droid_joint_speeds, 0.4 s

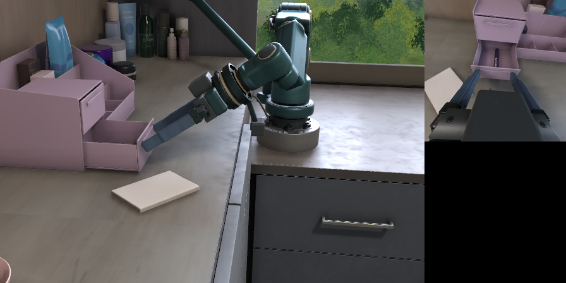R joints -42 54 62 -59 73 111, 444 115 48, 58 -58 -57, -71 -71 0, 70. Camera 889 829 369, -58 -73 -37, -79 62 1

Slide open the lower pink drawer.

[-0.01, 0.01, -0.03, 0.00, 0.03, 0.00, 0.00]
